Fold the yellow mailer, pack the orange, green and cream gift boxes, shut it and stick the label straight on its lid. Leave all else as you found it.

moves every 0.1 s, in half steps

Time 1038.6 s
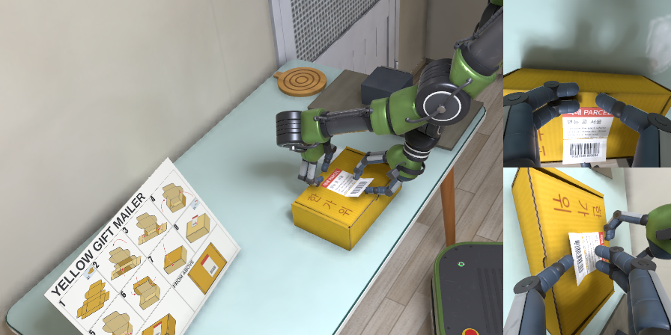C540 R534748517423559524455423545029t500473647i512519646m488519646e628686573 L508757535506600508563490577020t500519629i512479633m488484629e569671491

Rt500501499 Li500500499
R508498495t500502499 Li500504496m500492506
Rt500503499 Li500505496m500491506
Rt500505499 Lm500490507
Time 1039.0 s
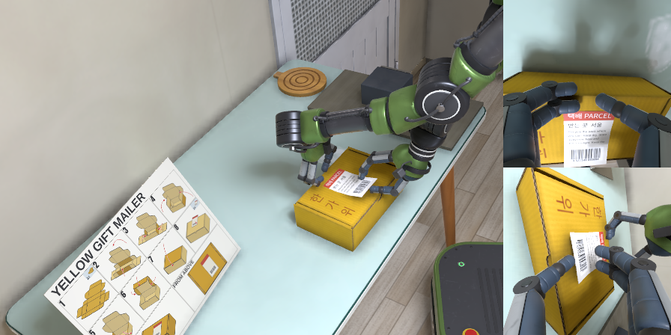C540 R536747516423559523454423545027t500475646i512519646m488519646e628686573 L508757535506600508564490577019t500519629i512480632m488485629e568671491

Rt500505500
Lm500489507
R500500502498490500500 L502502500
R500500502498478500500 L502486500m500488508
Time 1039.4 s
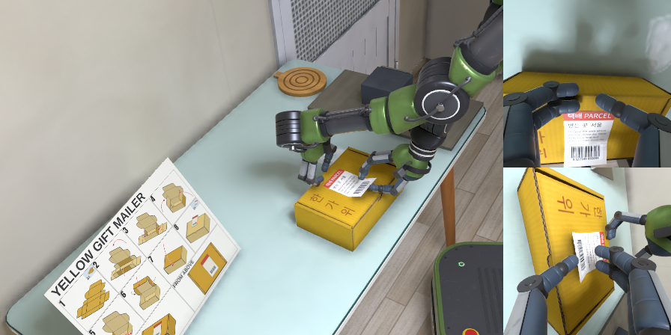C540 R536747516423560522454423545022t500480646i512519646m488519646e629686573 L508757535506600508564490577019t500519629i512482631m488484629e568671491

R500500502500466500500 L525482488498500500500m500487508
R498498500500460500500 L563484470496500502500
R500498500500460500500 L579502462494500505500m500494502
R502498500500462500500 L565520470m500499500
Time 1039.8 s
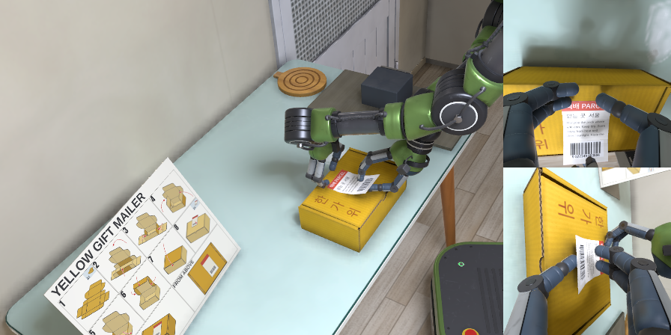C540 R535747516420560508446424536022t500480646i512519646m488519646e632687577 L512755533506600506564492577025t500519630i512482631m488473636e579678487

R502498500500466500500 L538528478m500503498
R500500502500472500500 L526526481m500504499
R498500502500480500500 L526524479m500503500
L530518479m500502502
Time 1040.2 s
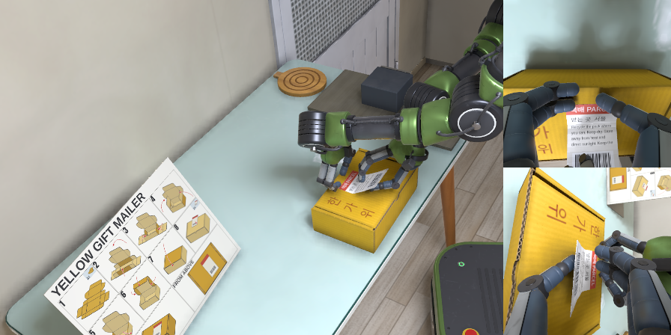C540 R535747515420560491440424524022t500480646i512519646m488519646e634687579 L519757529503600505564494577022t500519630i512482630m488479630e584680485

R502494498 L528518481m500501502
R504484498 L525518486m500501502
R506476497 Lm500501503
R508470497 Li500499501
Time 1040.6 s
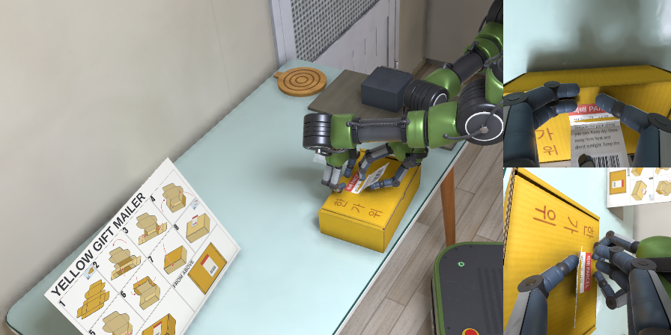C540 R535745515421560490439424523022t500480646i512519646m488519646e634687580 L521757527503600505564494577020t500519629i512483630m488481630e587681484

R512468497
R518470494 Lm500501504
R518476494 Lt500501501i500498502
hold
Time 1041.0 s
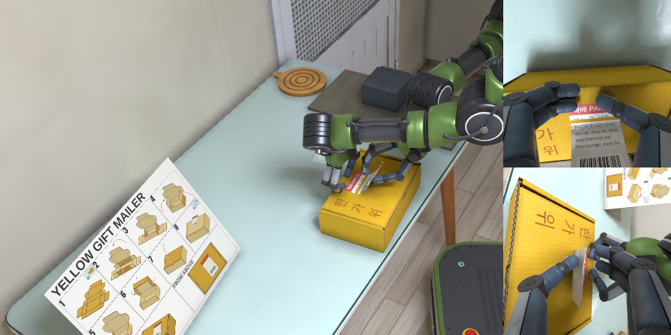C540 R538740514421560490439424523022t500480646i512519646m488519646e636687581 L521757527503600505564494577020t500519629i512483630m488481630e587681484

hold
R502498500 Li500497502
hold
Lt500500501
Lm500501504
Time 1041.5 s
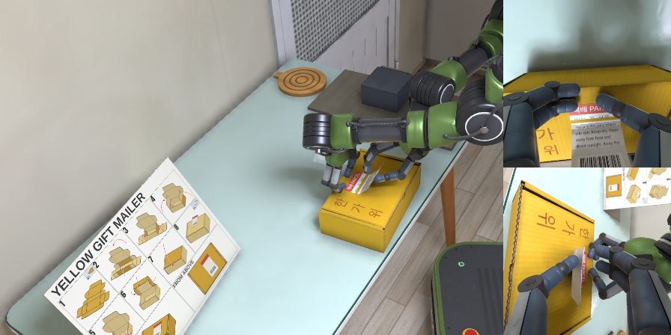C540 R538740514421560490439424523022t500480646i512519646m488519646e636687581 L521757527503600505564494577020t500519629i512483630m488482630e587681484

Li500496502
R500500502
Lt500500501
Li500496502
hold
